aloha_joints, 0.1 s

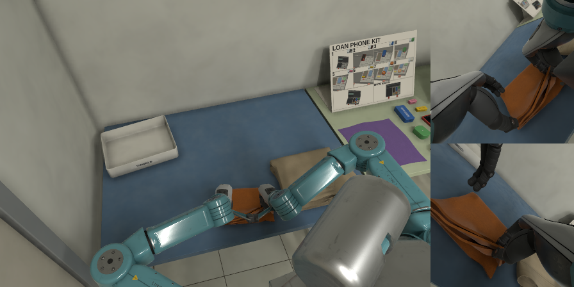R joints 104 12 -104 117 49 -94 117, 470 -12 840, 3 0 -100, 99 -16 3, 2, tips 16 32 125, 21 48 125, 5 50 126. L joints 100 49 -92 132 48 -70 70, 488 123 891, 6 -3 -100, -94 34 -7, 65, tips 15 -7 124, 21 -87 125, 4 -87 126. Torso joints 203. Base. Camera 3 278 1781, 64 -18 -75, -33 -94 -6
[1.754, 0.860, -1.608, 2.297, 0.844, -1.230, 1.217, 0.67, 0.015, -0.007, 0.124, 0.021, -0.087, 0.125, 0.004, -0.087, 0.126, 1.811, 0.217, -1.821, 2.037, 0.864, -1.644, 2.044, 0.02, 0.016, 0.032, 0.125, 0.021, 0.048, 0.125, 0.005, 0.050, 0.126, 0.203, 0.000, 0.000, 0.000]

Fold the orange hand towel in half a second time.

[1.754, 0.860, -1.609, 2.297, 0.844, -1.230, 1.217, 0.68, 0.015, -0.007, 0.124, 0.021, -0.087, 0.125, 0.004, -0.086, 0.126, 1.830, 0.219, -1.803, 2.041, 0.878, -1.654, 2.027, 0.00, 0.021, 0.073, 0.105, 0.017, 0.023, 0.110, 0.005, 0.036, 0.118, 0.203, 0.000, 0.000, 0.000]
